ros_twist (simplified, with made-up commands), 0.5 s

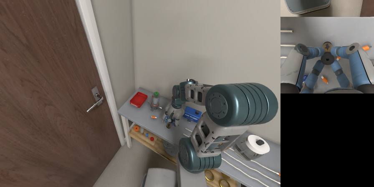R 450 128 82, 0 0 -100, 84 54 0, 28, tips 0 -22 158, 24 0 158, 0 25 158, -24 0 158. Base. Camera 17 190 723, 67 23 -71, 33 -95 0

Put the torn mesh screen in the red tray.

twist: {linear: {x: 0.000, y: 0.000, z: 0.018}, angular: {x: 0.00, y: 0.00, z: 0.00}}
gripper: {position: 0.011}
thumb: {thumb_x: 0.000, thumb_y: 0.019, thumb_z: -0.009}
index: {index_x: -0.023, index_y: 0.000, index_z: -0.013}
middle: {middle_x: 0.000, middle_y: -0.029, middle_z: -0.013}
ring: {ring_x: 0.023, ring_y: 0.000, ring_z: -0.013}
cmd_vel: {linear: {x: 0.000, y: 0.000}, angular: {z: 0.000}}
